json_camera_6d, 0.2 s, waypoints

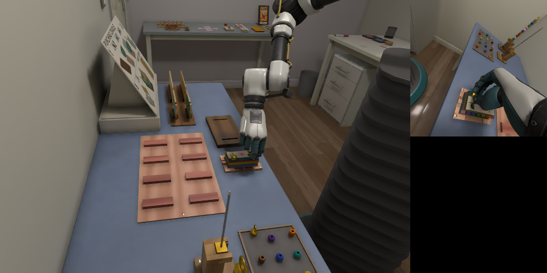R 154 50 806, -6 82 57, -3 57 -82, 2, tips 14 39 124, 24 56 125, 6 56 125, -10 41 61, -21 40 55. Base. Camera 1310, 5 -82 -57
{"arm": {"position": [0.154, 0.050, 0.806], "rotation": [0.998, 0.065, 0.006, -0.032, 0.572, -0.820], "gripper": 0.002, "thumb": [0.014, 0.039, 0.124], "index": [0.024, 0.056, 0.125], "middle": [0.006, 0.056, 0.125], "ring": [-0.010, 0.041, 0.061], "little": [-0.021, 0.040, 0.055]}, "base": [0.000, 0.000, 0.000]}

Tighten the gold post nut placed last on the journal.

{"arm": {"position": [0.154, 0.054, 0.809], "rotation": [0.956, 0.214, -0.201, -0.287, 0.534, -0.796], "gripper": 0.000, "thumb": [0.016, 0.043, 0.122], "index": [0.023, 0.054, 0.124], "middle": [0.006, 0.054, 0.124], "ring": [-0.010, 0.041, 0.060], "little": [-0.021, 0.040, 0.054]}, "base": [0.000, 0.000, 0.000]}
